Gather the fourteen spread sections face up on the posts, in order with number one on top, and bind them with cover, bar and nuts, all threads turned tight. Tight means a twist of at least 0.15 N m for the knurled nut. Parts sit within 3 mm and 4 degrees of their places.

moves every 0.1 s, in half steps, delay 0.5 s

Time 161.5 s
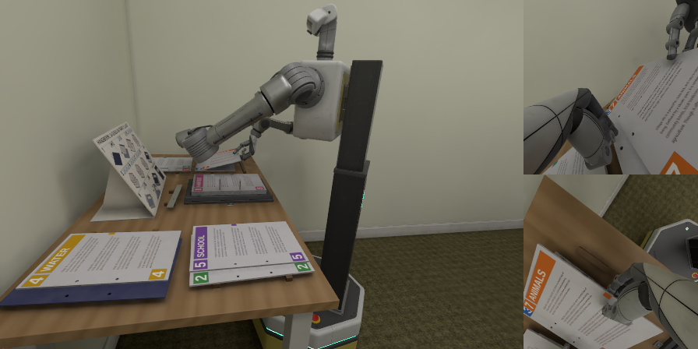C518 R465586608411542484542591508010t517544634i526570635m507569636r489543571e569552656 L415593599501592540496540408000t522453587i519450634m506453580r489457572e446547475

R504466495497494513500t503531481r500500497 L490480399498494499500e512472413
R506448492501490508500t503530481r500500497 L492484397
R506440482502480507500t503530481r500501497 L493486395501496498500
R507446472501470506500t503531482r500501497 L493490395498494499500
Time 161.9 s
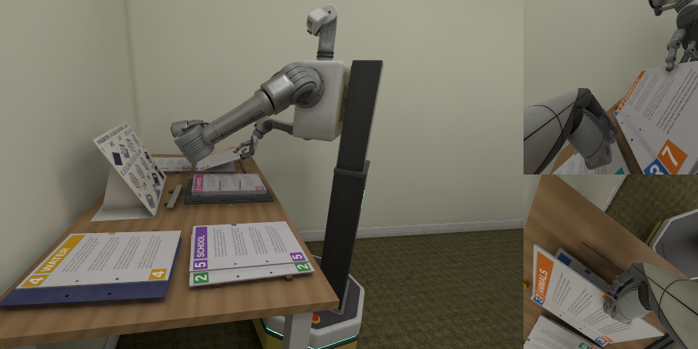C518 R464583608406529483529596505000t519550632i525566634m507566635r489544569e575553656 L412581583499592540499540408000t522453587i519448635m506453580r489457572e444543459

R506458467502466507500t503530482i499483494r500501497 L494492397498494499500
R507474465502464507500t503530482r500501497 L496492395498494499500
R505484464501462508500t503531481 L498494395498494499500
R503490464501462508500t503531481r500501499 L498494395498496499500
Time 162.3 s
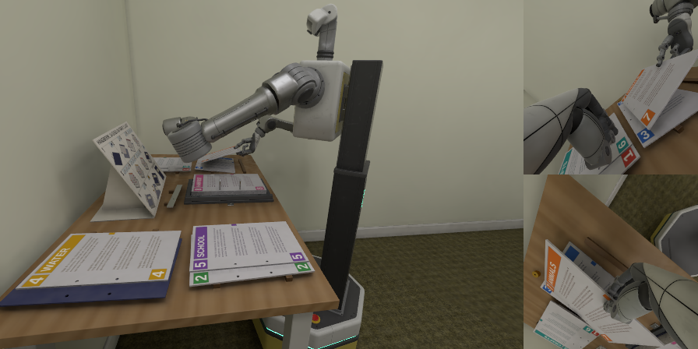C518 R464576607404520479519598505000t519551631i524566634m507564634r489543566e578551657 L410576561498592539503539408000t522453587i519448635m506453580r489457572e447536439

R501494463501462508500t503531481r500501499 L500496396498496499500
R501498463501462508500t503531481 L500498396498494499500
R498500463498462509500t503531481 L503498396501494498500
R497500462498464509500t503531481m498484492 L506498395501494498500
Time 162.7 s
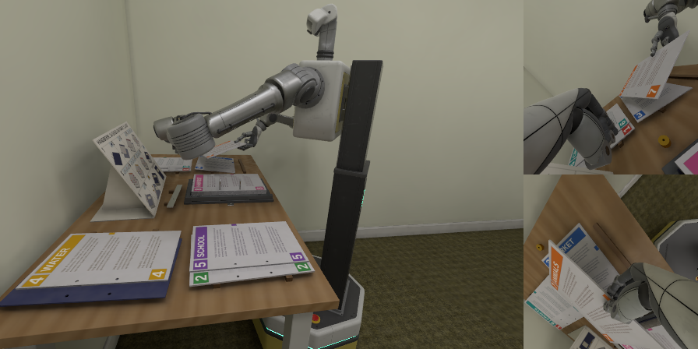C518 R466567599411517457514598510000t519551632i525566634m507564634r489545562e576544662 L408574538496592539508539408000t522453587i519448635m506453580r489457572e454528420

R498502460498464509500t503531481 L506502395498494499500
R496502459498462509500t503531481 L507502397498494499500e548470458
R496504459497464508500t503531481 L510502396498494499500e548468461
R494504459495464509500t503531481 L510504396498494499500
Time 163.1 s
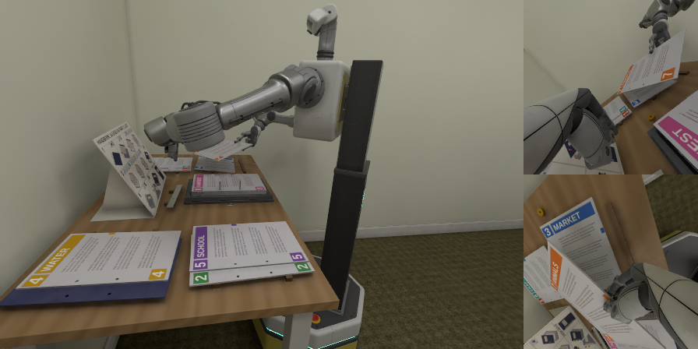C518 R466566591424514437507599514000t519551632i525566634m507564634r489546560e574541664 L408573519495592538511538408000t522453587i519448635m506453580r489457572e463519405

R495506458495464509500t503531481 L512504397498494499500
R495504458494464508500t502531481i497483493 L513504401498494499500
R493506457494464508500t502531481 L513504419
R492508458494464508500t502531481 L511504440498498499500
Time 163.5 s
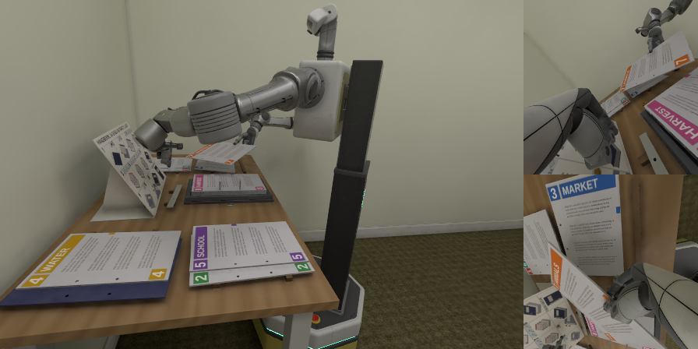C518 R466566580447510416496599514000t519551632i525566634m505564634r489546560e567542663 L408573493493592538516539409000t522453587i519448635m506453580r489457572e475512394

R493510457495464506500t502531481i499482493 L506502467e513492493
R492510455495464506500t502531481 L503500490500498500500
R492514455494466505500t502531481
R492520458494468505500t502531481
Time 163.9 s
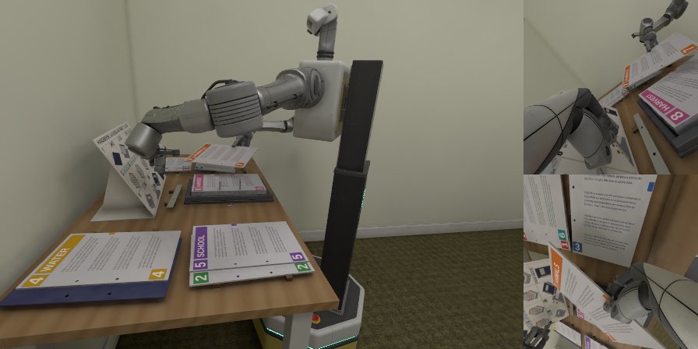C518 R466567570471504404488599508000t519551632i525567634m505564634r489546560e559547659 L410574471491593537521538410000t522453587i519448635m506453580r489457572e487507386

R496530466494474505500t502531481 L503496500
R498534476495482504500t501531481
R501522488499490502500t501531481
R502506497t501531481
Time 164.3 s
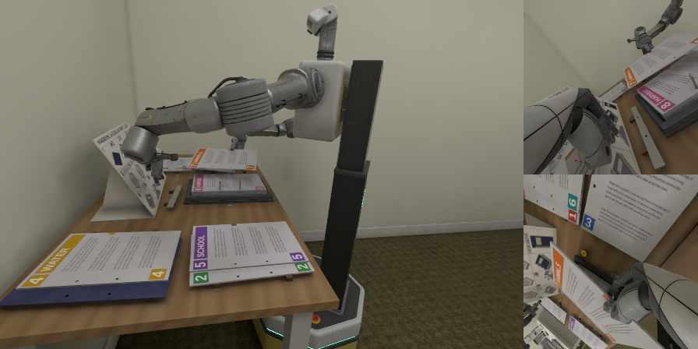C518 R464570560499500400482598500000t519551632i525566634m505563634r489546560e547552652 L411574463491593536522538410000t522453587i519448635m506453580r489457572e491506384

Rt501531481
Rt501531481
Rt501531481m501485493
Rt501531481
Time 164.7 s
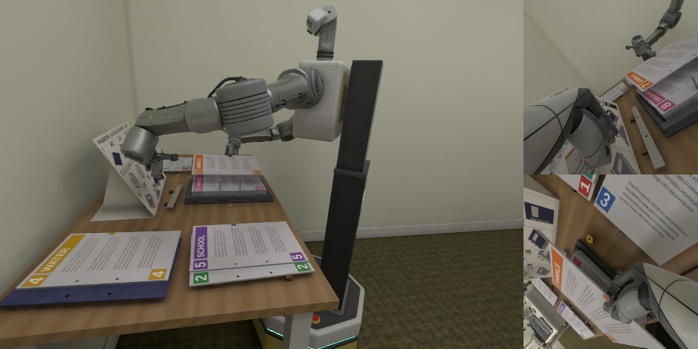C518 R464576553519496402480598492000t519551632i525566634m505563634r489546560e538556643 L411574463491593536522538410000t522453587i519448635m506453580r489457572e491506384

R502498501497500500500t501531481
Rt501531481
Rt501531481
Rt501531481
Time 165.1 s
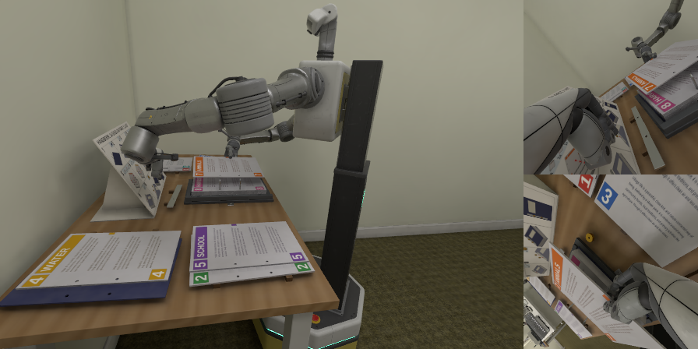C518 R464577552521497402480598492000t519551632i525566634m505563634r489546560e537556643 L411574463491593536522538410000t522453587i519448635m506453580r489457572e491506384

Rt501531481
Rt501531481
R504498501t501531481 L503498502
R505498504t501531481
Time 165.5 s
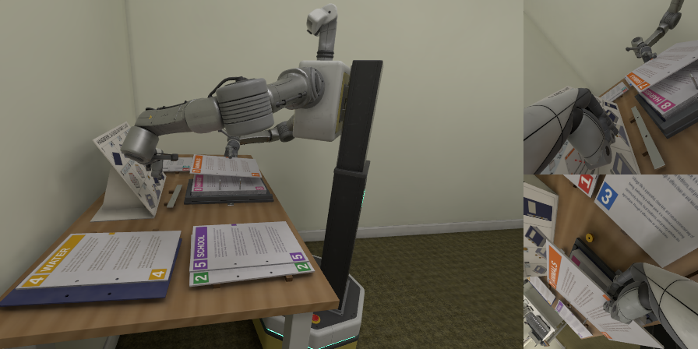C518 R463577552521496402480598492000t519551632i526566634m508564634r489546560e537556643 L411574463491593537522538410000t522453587i519448635m506453580r489457572e491506384

Rt501530481 L503496502
Rt501530481
Rt501531481
Rt501531481
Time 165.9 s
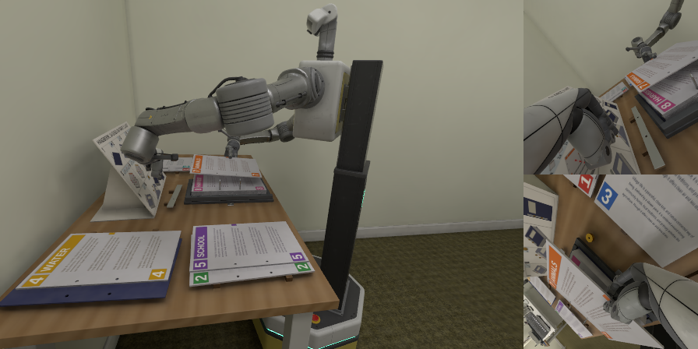C518 R464577552521496402480598492000t519551632i526566634m508564634r489546560e537556643 L411574463491593537522538410000t522453587i519448635m506453580r489457572e491506384

R504496495500500497500t501531482
R507494485502498494500t501531482
R510492477502498494500t501531482
R510492477502498491500t501531481
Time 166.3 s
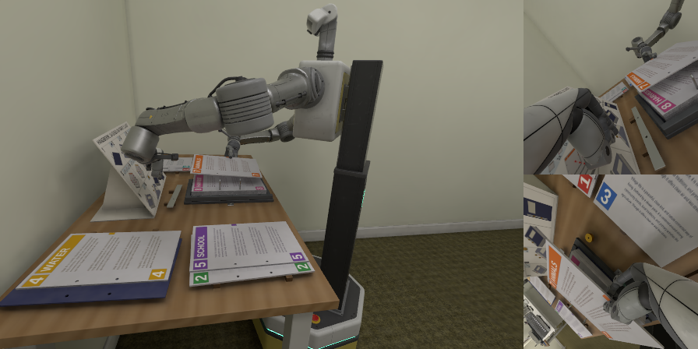C518 R464577553521496402480598492000t519550632i526566634m508564634r489546560e537556643 L411574463491593536522538410000t522453587i519448635m506453580r489457572e491506384

R508494483t501531481
R503496492500498497500t501531481
Rt501531482i497484494
Rt501531482
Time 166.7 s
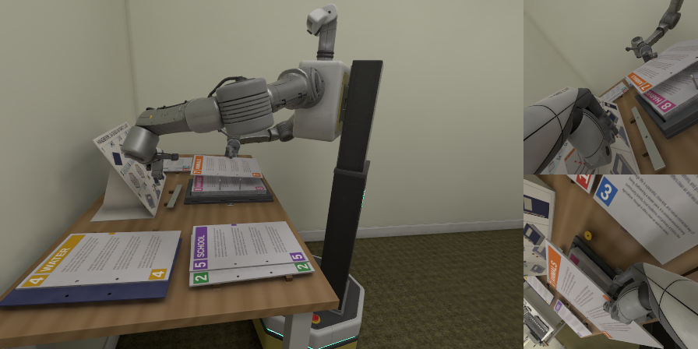C518 R464577551521497402483598493000t519550632i526566634m508564634r489546560e536555643 L412574463491593536522538410000t522453587i519448635m506453580r489457572e491506384

R504498501499500502500t501531482
Rt501531481
Rt501531481
Rt501531482
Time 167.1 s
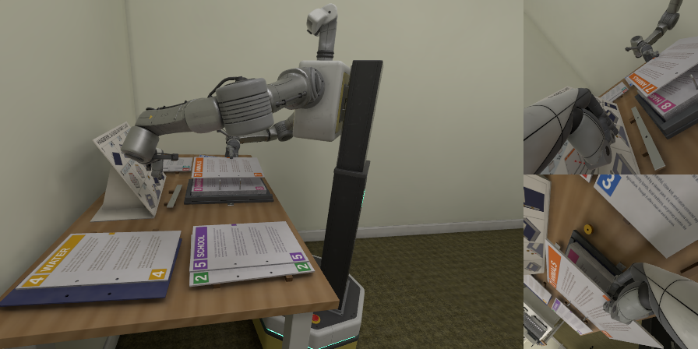C518 R465576547522497403487599494000t519550632i526566634m508564634r489546560e534555642 L412574463491593537522538410000t522453587i519448635m506453580r489457572e491506384

Rt501531482
Rt501531482
Rt501531482
R503492492t501531482
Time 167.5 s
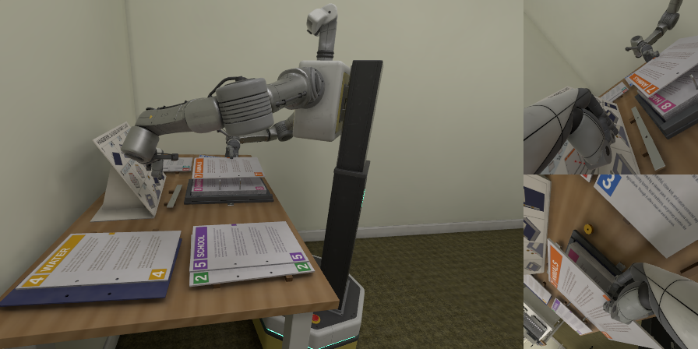C518 R465576547522497403487599494000t519550632i525566634m508564634r489546560e534555642 L412574463491593537522538410000t522453587i519448635m506453580r489457572e491506384

R507484475496500502500t501531482
R508484463t501531482
R508490463499498502500t501531482
R508498471499498502500t501531482
R507506478t501531481
R507512485t501531482m497484492
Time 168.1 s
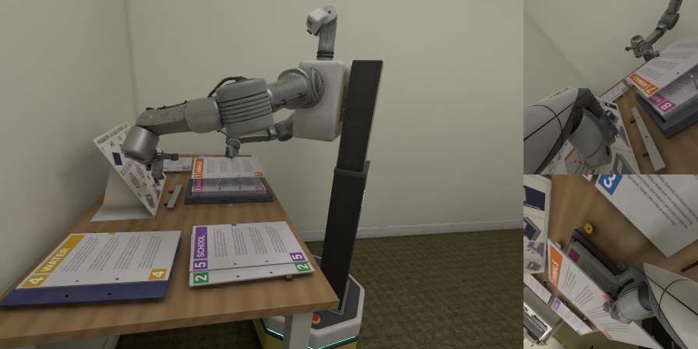C518 R466575546522497403487599494000t519550632i525566634m508564634r489546560e534555642 L412574463491593536522538410000t522453587i519448635m506453580r489457572e491506384

R505516494t501531481
R504514498t501531482
Rt501531481i498483493m500486492
R502500501t501530481
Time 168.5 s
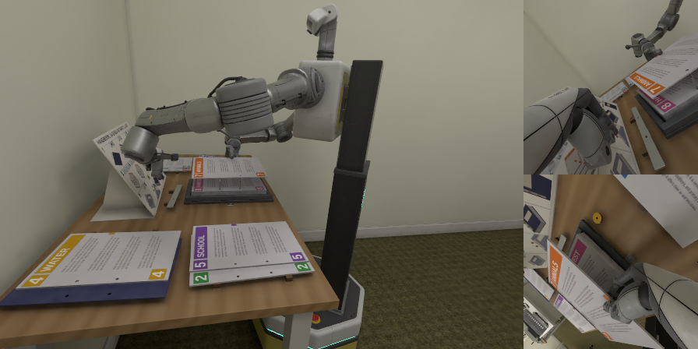C518 R467574539523496403486599493000t519550632i525566634m508564634r489546560e532556639 L411574463491593537522538410000t522453587i519448635m506453580r489457572e491506384

Rt501530482m501486493
Rt500530482
Rt500530482
Rt500530482
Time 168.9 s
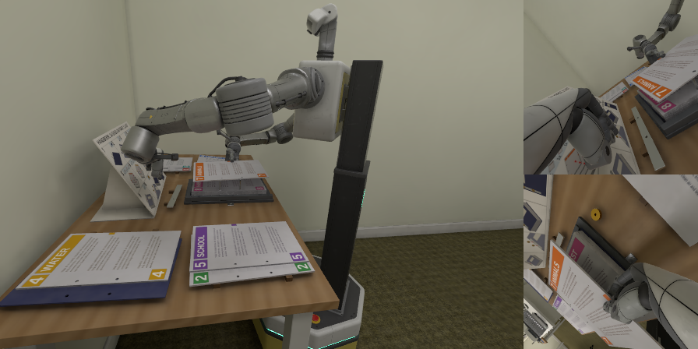C518 R467577537523496403486599493000t519551632i525566634m505563634r489546560e532558637 L412574463491593536522538410000t522453587i519448635m506453580r489457572e491506384

Rt500530482
Rt500530482
Rt500530482
Rt500530482
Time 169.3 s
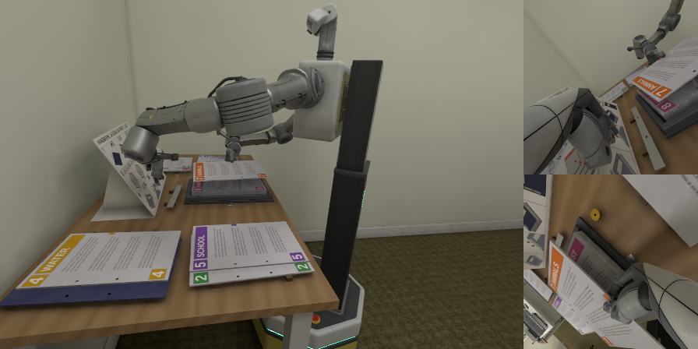C518 R467578537523496403486599493000t519551632i525566634m506563634r489546560e532558637 L411574463491593537522538410000t522453587i519448635m506453580r489457572e491506384

Rt500530482
R502496501500502500500t500530482
R502494501499504502500t499530482
R502494501499504502500t499530482
R502494501500504500500t499530482
R502494501500504500500t499530482
R502498501499504502500t499530482
R502504501t499530482
R502506501t499530482
Rt499530482
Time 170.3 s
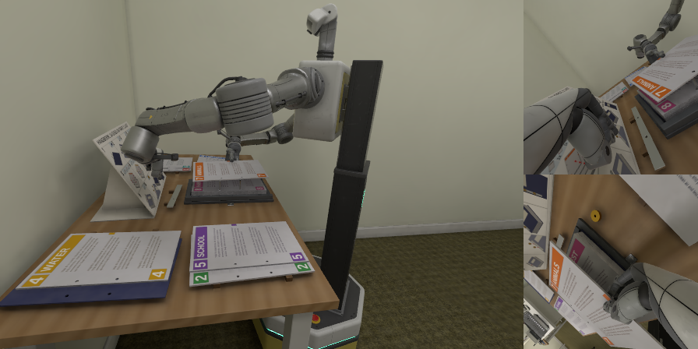C518 R467577537521496402485599493000t519551632i525566634m506563634r489546560e533558637 L412574463491593537522538410000t522453587i519448635m506453580r489457572e491506384

Rt499530482m500486493
Rt499530482
Rt498530482
Rt498530482
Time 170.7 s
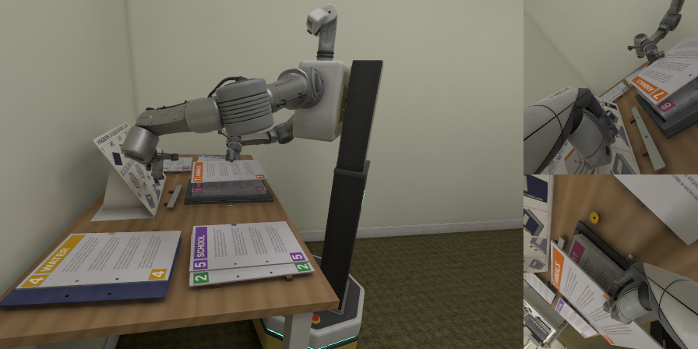C518 R467577537519497402485599494000t519551632i525566634m506563634r489546560e534558638 L412574463491593537522538410000t522453587i519448635m506453580r489457572e491506384

Rt498530482
Rt498530482
Rt498530482
Rt498530482
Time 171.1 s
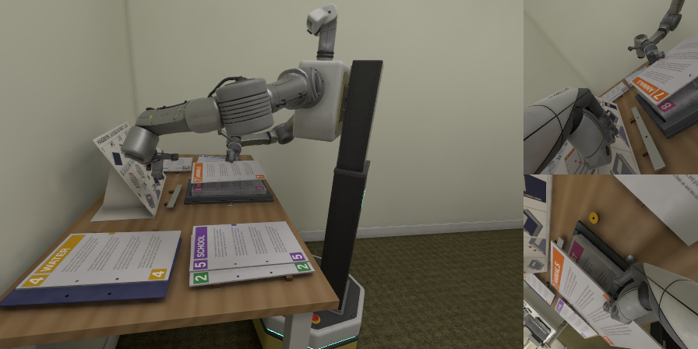C518 R467578537519497402485599494000t519551632i525566634m507563634r489546560e534558638 L411574463491593537522538410000t522453587i519448635m506453580r489457572e491506384

Rt498530482
R503502500501500498500t498530482
R503508500509502495500t498530482
R503512500516502492500t498530482
R503516500519502489500t498530482
R503518500521502489500t498516492i499491497m499493497
R503516500523502490500t500499500i500500501m500499500
R501510498522502494500i500501500m500499500
R503502500524500498500i500501500m500500499
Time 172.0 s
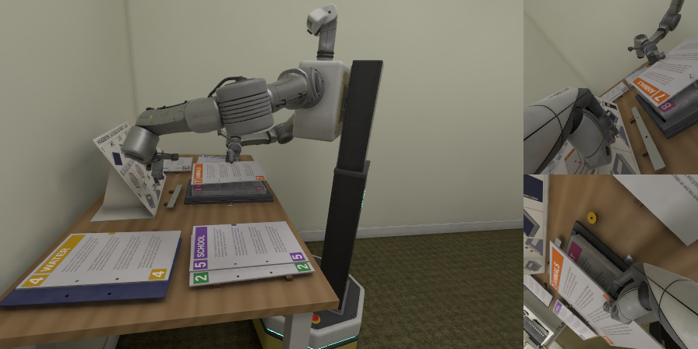C518 R467579537518499402487599497000t519551632i525566634m507563634r489546560e532557638 L412574463491593537522538410000t522453587i519448635m506453580r489457572e491506384

R502496501524500501500t500501499i500502499
R502494501525500504500t500500499i500502500m500501499
R502494501525500504500t499495500i500505501m500504500r500500501
R503494500525500504500t498488501i500507501m500506500r500498505e466472491
